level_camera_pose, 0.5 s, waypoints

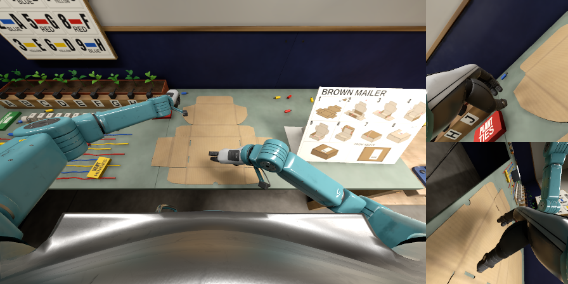R 54 515 251, 2 91 41, -99 -3 12, 96, tips 15 -12 123, 21 106 124, 4 106 125. L -182 509 549, -3 94 34, -1 34 -94, 20, tips 15 -29 124, 21 -64 125, 4 -64 125. Base. Head 0 57. Camera 566, 0 84 54, 100 0 0
R514629313502591541401497512096t500500500i500500500m500500500 L454627387497594534499534406020t500500500i500500500m500500500 B500500500 E500500

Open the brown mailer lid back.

R514637314502591541401497512096 L456633390497594534499534406021t500501500i500499500m500499500
